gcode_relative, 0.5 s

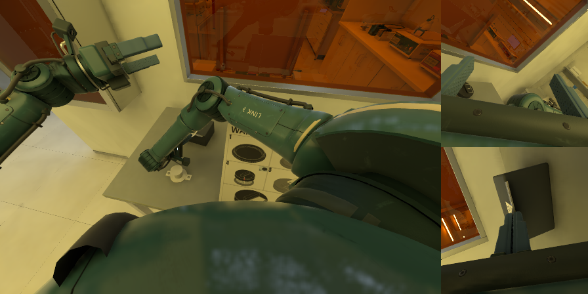R 548 -180 934, 46 -82 -34, -19 29 -94, 0. L 488 -128 1288, -3 -100 9, -84 8 54, 110. Base. Head -34 51. Camera 93 -43 1413, 53 -35 -77, -56 -83 0

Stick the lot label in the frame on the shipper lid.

T1 G91 G1 X-1.8 Y5.5 Z29.1 A2.6 B2.5 C0.7 S0.4
